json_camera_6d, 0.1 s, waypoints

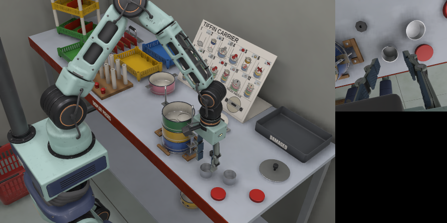R 133 167 1281, 1 77 64, 62 50 -61, 58. Base. Camera 1011, 0 -78 -63
{"arm": {"position": [0.133, 0.167, 1.281], "rotation": [0.784, -0.400, 0.475, 0.621, 0.495, -0.607], "gripper": 0.058}, "base": [0.000, 0.000, 0.000]}

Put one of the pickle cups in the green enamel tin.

{"arm": {"position": [0.132, 0.182, 1.297], "rotation": [0.784, -0.401, 0.474, 0.620, 0.495, -0.608], "gripper": 0.057}, "base": [0.001, 0.001, -0.001]}
